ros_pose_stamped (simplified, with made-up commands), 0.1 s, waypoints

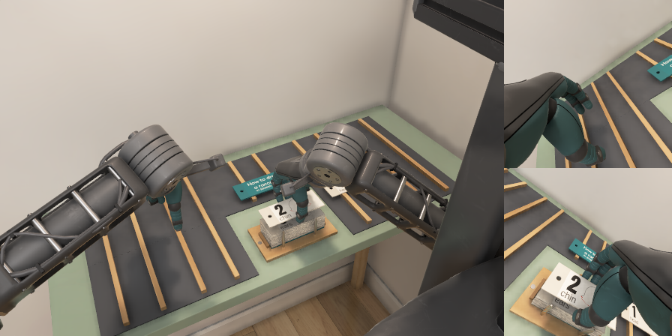R 514 -25 896, 2 0 -100, 99 12 2, 48, tips 15 16 125, 24 79 126, 6 78 126, -10 41 63. L 535 198 948, 2 0 -100, -99 -12 -2, 61, tips 15 -8 124, 24 -84 125, 7 -85 125, -10 -40 66. Base. Camera -22 193 1469, 75 -20 -63, -31 -95 -6
right_pose: {position: {x: 0.5137, y: -0.0246, z: 0.8957}, orientation: {x: 0.663, y: 0.748, z: 0.008, w: 0.006}}
right_gripper: {position: 0.0478}
right_thumb: {thumb_x: 0.0147, thumb_y: 0.0155, thumb_z: 0.1248}
right_index: {index_x: 0.0240, index_y: 0.0786, index_z: 0.1256}
right_middle: {middle_x: 0.0063, middle_y: 0.0782, middle_z: 0.1256}
right_ring: {ring_x: -0.0098, ring_y: 0.0406, ring_z: 0.0633}
left_pose: {position: {x: 0.5352, y: 0.1984, z: 0.9476}, orientation: {x: -0.750, y: 0.662, z: -0.009, w: 0.008}}
left_gripper: {position: 0.0611}
left_thumb: {thumb_x: 0.0151, thumb_y: -0.0085, thumb_z: 0.1240}
left_index: {index_x: 0.0241, index_y: -0.0843, index_z: 0.1249}
left_middle: {middle_x: 0.0068, middle_y: -0.0850, middle_z: 0.1255}
left_ring: {ring_x: -0.0097, ring_y: -0.0400, ring_z: 0.0661}
base: {forward: 0.0000, left: 0.0000, turn_left: 0.000}

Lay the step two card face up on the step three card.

right_pose: {position: {x: 0.5126, y: -0.0252, z: 0.8915}, orientation: {x: 0.660, y: 0.751, z: 0.015, w: -0.005}}
right_gripper: {position: 0.0443}
right_thumb: {thumb_x: 0.0147, thumb_y: 0.0180, thumb_z: 0.1247}
right_index: {index_x: 0.0240, index_y: 0.0778, index_z: 0.1256}
right_middle: {middle_x: 0.0063, middle_y: 0.0762, middle_z: 0.1257}
right_ring: {ring_x: -0.0098, ring_y: 0.0405, ring_z: 0.0639}
left_pose: {position: {x: 0.5354, y: 0.1984, z: 0.9475}, orientation: {x: -0.750, y: 0.662, z: -0.009, w: 0.008}}
left_gripper: {position: 0.0614}
left_thumb: {thumb_x: 0.0152, thumb_y: -0.0077, thumb_z: 0.1241}
left_index: {index_x: 0.0241, index_y: -0.0845, index_z: 0.1249}
left_middle: {middle_x: 0.0068, middle_y: -0.0852, middle_z: 0.1255}
left_ring: {ring_x: -0.0097, ring_y: -0.0400, ring_z: 0.0662}
base: {forward: 0.0000, left: 0.0004, turn_left: 0.000}
